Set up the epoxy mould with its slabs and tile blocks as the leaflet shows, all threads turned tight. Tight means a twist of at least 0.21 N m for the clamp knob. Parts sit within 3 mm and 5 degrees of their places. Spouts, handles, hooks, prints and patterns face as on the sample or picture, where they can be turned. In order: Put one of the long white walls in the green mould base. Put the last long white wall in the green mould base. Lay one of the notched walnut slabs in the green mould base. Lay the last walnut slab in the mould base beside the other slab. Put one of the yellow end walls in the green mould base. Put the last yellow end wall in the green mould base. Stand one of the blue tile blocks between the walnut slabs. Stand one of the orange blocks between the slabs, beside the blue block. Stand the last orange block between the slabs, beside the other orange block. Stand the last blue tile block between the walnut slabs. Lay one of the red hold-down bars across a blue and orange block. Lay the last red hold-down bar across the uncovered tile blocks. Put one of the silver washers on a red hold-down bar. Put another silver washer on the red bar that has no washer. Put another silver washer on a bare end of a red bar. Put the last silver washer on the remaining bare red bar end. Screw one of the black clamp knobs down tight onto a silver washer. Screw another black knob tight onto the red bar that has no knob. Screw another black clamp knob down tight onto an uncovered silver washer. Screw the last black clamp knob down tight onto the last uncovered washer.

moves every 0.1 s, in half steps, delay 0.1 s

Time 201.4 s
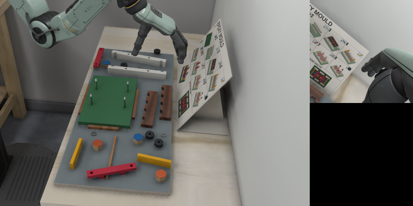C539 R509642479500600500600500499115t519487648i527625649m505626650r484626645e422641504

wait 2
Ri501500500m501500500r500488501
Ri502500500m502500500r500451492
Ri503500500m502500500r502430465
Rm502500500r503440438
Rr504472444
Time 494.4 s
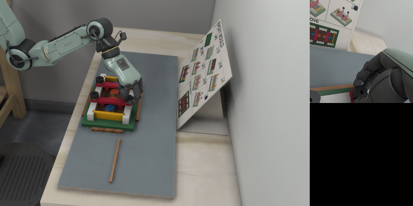C539 R487700496500600501568500427021t514536648i532573650m509578650r487550569e388682529

R497498497499538502500
R495498496499524502500t516540482i496484493
R495498496499514502500
Rt517541482
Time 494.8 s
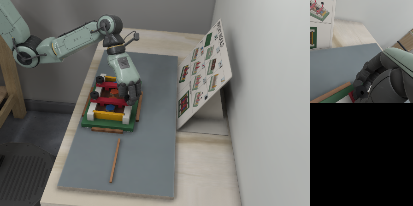C539 R488700495500600500545500411020t512536648i532572649m509578650r487551567e393680531

hold
Rt518541482m498477489
R495498496502504501500
R495498496502520501500t519541482i496483493
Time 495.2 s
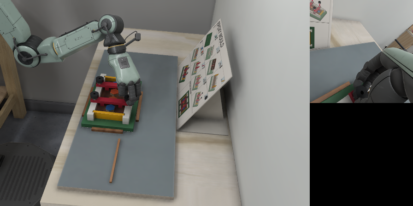C539 R488700495500600499543499410020t513536648i532572649m508578650r487551567e393679531

R497498497500538500500
R497498497499536502500
R497498497499526502500t519541482m500479490
R495498496502532501500
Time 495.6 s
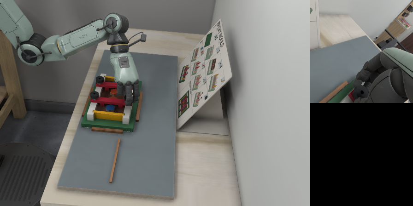C539 R488700495500600500525499403019t514537648i532572649m507577649r487551567e397677532

R495498496502540501500t521541482i496482493
R495498496501536503500
R497498497499526502500
R496498499499516502500
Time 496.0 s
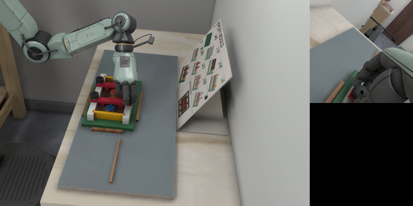C539 R488700495500600500502500400019t514537648i533572649m508578649r487551567e402674532

R494498498t522541481m498478489
hold
hold
R495496496t514524492i497490496m500487495
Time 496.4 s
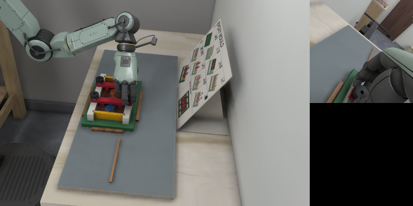C539 R488700495500600499497499400019t515537648i533571649m507577649r487551567e404673533

R495496496502504501500t501502500i500499500m501499500
Rt500499500i500501500m501501500
hold
Rt501500500i499501500m500501500
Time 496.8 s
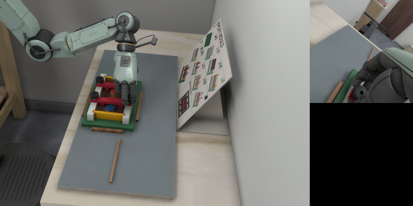C539 R488700495500600500496500400023t513534648i534572650m508579650r487551567e404673532

Ri499501500
Rt501497499i500504499m500505500
Rt504493500i499511500m500508500r500498505
Rt506489500i499516500m500511500r500497508
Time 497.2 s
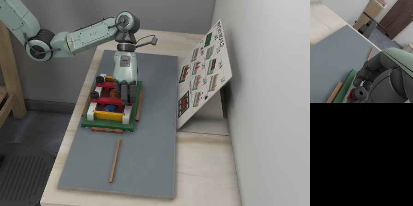C539 R488699495500600500495500400028t514532648i533576649m508582649r487551567e404673532

Rt505493500i498512500m500507500r500498510
Rt502497500i498505500m500503500
Rt500501500i499499500m500499500r500500504
Rt500501501m500498501r500500502
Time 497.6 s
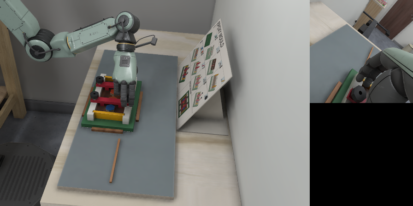C539 R487699495500600500495500400047t519524648i531589649m508590650r487549578e404673532

Rm500498500
Rr500500501
R499500502
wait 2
R500500500
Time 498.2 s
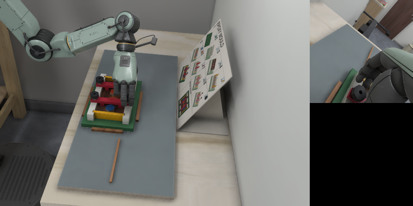C539 R487700495500600500495500400044t519525649i531587649m508588650r487548579e404673532

hold
R500488500
R500466500
R496454499500490500500t500496500i500504501m501504501
R490456498500474500500t500495500i500506501m501505501
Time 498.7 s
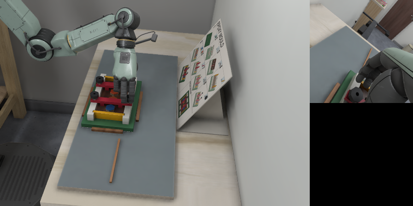C539 R487695495500600500496500400044t519525649i531587649m508588650r487548579e405672532

R482466496500462500500t500495500m500505500
R481478495500454500500
R478488496500450500500
R480490497500450500500
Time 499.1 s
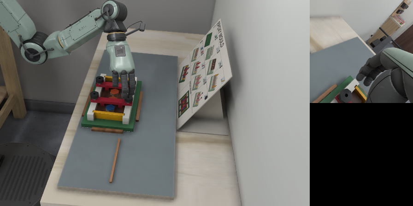C539 R483688494500600500532500405055t519519649i531593650m508593650r487548579e397677531

R479490494500450500500
R479490494500450500500
R479490494500450500500
R481490495500450500500
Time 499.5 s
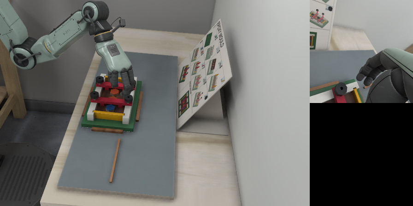C539 R479686493500600500562500421055t519519649i531593650m508594650r487548579e391680529

R481490495500450500500
R478490496502450501500
R478490496502450501500
R479490494500452500500
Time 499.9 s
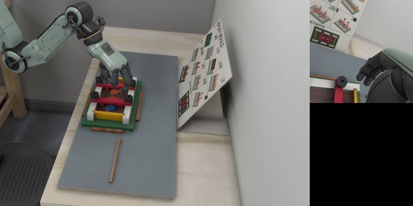C539 R474684492500600500587500451055t519519649i531593650m508594650r487548579e385682525

R479490494500452500500
R479490494502450501500
R481490495502450501500
R481490495502452501500
